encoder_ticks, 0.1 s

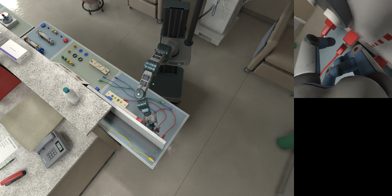R joints 23 -7 62 57 -37 32 137, 833 -57 881, 48 40 -78, -41 -68 -60, 47, tips 0 -39 158, -17 0 125, 0 27 157, 23 0 95. Torso joints 579. Base. Camera 1176 -28 2247, -40 -9 -91, -15 99 -3
2310,1969,2748,2697,1625,2407,3610,47,0,-39,158,-17,0,125,0,27,157,23,0,95,579,0,0,2048

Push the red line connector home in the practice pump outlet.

2313,1962,2731,2730,1634,2393,3601,47,0,-39,157,-20,0,121,0,27,157,23,0,99,579,0,0,2048
